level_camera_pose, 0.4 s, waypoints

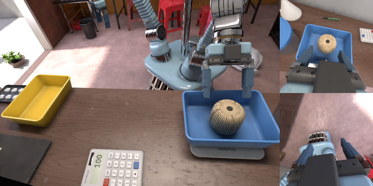R -259 408 948, 0 100 0, -59 0 81, 94. L 179 347 299, -8 72 -69, -99 -1 10, 85. Camera 447, -9 73 68, 99 13 0
R435602487500600500441500581094 L545587325492572431401499510085

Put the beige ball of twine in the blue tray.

L548577345492572431401499510094
